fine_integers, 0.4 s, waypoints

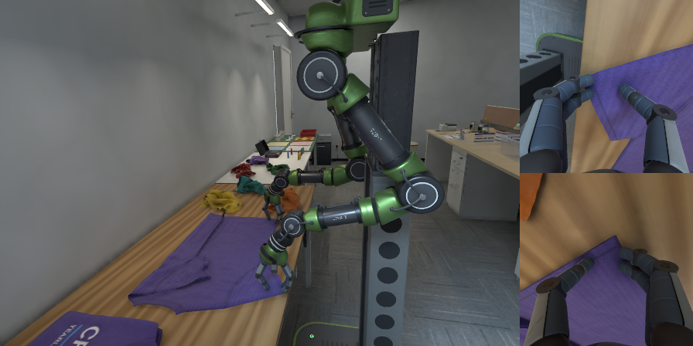R 344 -287 798, 1 0 -100, -89 46 -1, 34, tips 0 -26 145, 12 26 147, -12 25 147. L 235 224 800, 0 0 -100, 99 13 0, 34, tips 0 26 145, 12 -25 146, -12 -25 146. Base. Camera 53 1010 1411, 25 -93 -27, -97 -24 -6
34355,-28706,79818,-16330,26786,-90,3434,0,-2622,14530,1151,2556,14659,-1151,2488,14668,23491,22359,80043,20736,23569,21,3422,0,2625,14517,1151,-2541,14625,-1152,-2472,14614,0,0,0

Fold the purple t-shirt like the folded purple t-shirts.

34335,-28694,79479,-16324,26783,-90,3467,0,-2649,14536,1152,2545,14666,-1152,2525,14682,23499,22311,79642,20734,23568,22,3448,0,2701,14523,1151,-2551,14619,-1151,-2461,14619,-11,7,2
